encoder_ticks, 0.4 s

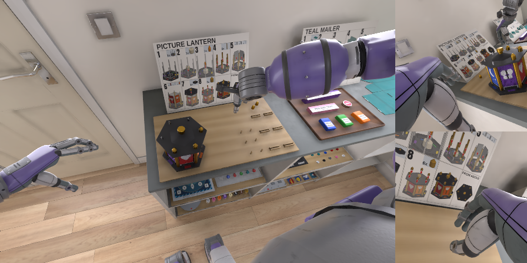R joints 107 63 -125 114 -144 68 -70, 459 -326 947, 3 0 -100, 80 -60 2, 25, tips 15 27 125, 23 67 126, 6 67 125, -10 40 66. L joints 4 32 17 119 85 -72 -35, 366 207 994, 12 -45 -88, -67 62 -41, 96, tips 15 12 123, 21 -106 124, 4 -106 125, -13 -107 122. Torso joints 515. Base. Head -21 55. Camera 99 -26 1400, 54 -20 -82, -35 -94 0
3266,2760,631,3344,410,2818,1252,25,15,27,125,23,67,126,6,67,125,-10,40,66,2088,2415,2236,3401,3014,1230,1649,96,15,12,123,21,-106,124,4,-106,125,-13,-107,122,515,0,0,2048,1814,2671

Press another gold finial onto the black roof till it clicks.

3214,2804,642,3119,448,2552,1022,25,15,27,125,23,66,126,6,67,125,-10,41,65,2088,2415,2235,3401,3014,1230,1649,96,15,12,123,21,-106,124,4,-106,125,-13,-107,122,515,0,0,2048,1814,2671
